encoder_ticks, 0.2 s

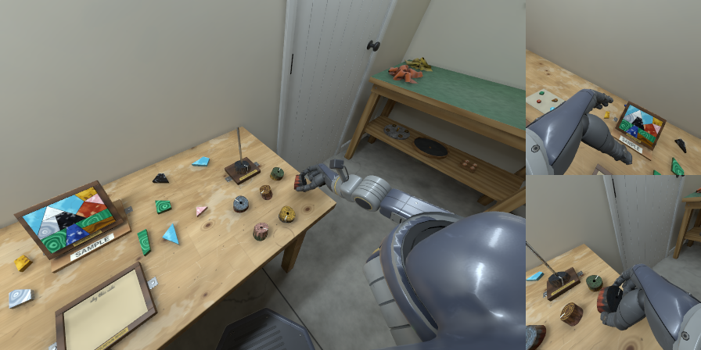R joints 103 72 -113 114 44 -22 85, 460 -307 886, 42 62 -66, 81 -58 -2, 32, tips 15 13 124, 15 75 125, 6 45 63, -10 43 56, -22 42 51. L joints 98 45 -32 130 62 -97 65, 361 421 1086, 66 -38 -64, -50 -87 0, 96, tips 15 12 123, 21 -106 124, 4 -106 125, -13 -107 122, -28 -104 102. Torso joints 536. Base. Head -21 48. Camera 105 -29 1396, 62 -24 -74, -36 -93 0
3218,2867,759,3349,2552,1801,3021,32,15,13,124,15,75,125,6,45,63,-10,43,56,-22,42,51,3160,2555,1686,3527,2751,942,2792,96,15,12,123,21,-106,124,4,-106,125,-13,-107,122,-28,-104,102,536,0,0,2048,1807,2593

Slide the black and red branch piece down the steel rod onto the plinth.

3245,2823,726,3310,2566,1907,3007,17,16,35,121,17,54,120,6,45,63,-10,44,55,-21,41,52,3160,2556,1687,3527,2752,942,2792,96,15,12,123,21,-106,124,4,-106,125,-13,-107,122,-28,-104,102,536,0,0,2048,1807,2593
